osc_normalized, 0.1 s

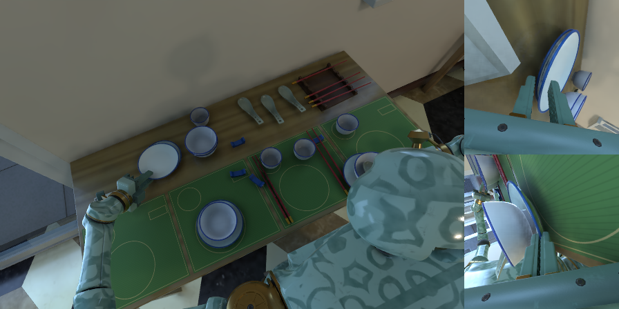R 302 -320 25, 22 87 -45, -11 -44 -89, 1. L 628 420 32, 58 -57 -57, 40 -41 82, 20. Base. Camera 212 209 784, 44 -10 -89, -40 -91 -9

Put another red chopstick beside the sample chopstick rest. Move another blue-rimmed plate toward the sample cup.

[0.000, 0.000, 0.000, 0.000, 0.000, 0.000, 1.00, 0.000, -0.003, 0.000, 0.000, 0.000, 0.000, 0.64, 0.000, 0.000, 0.000]
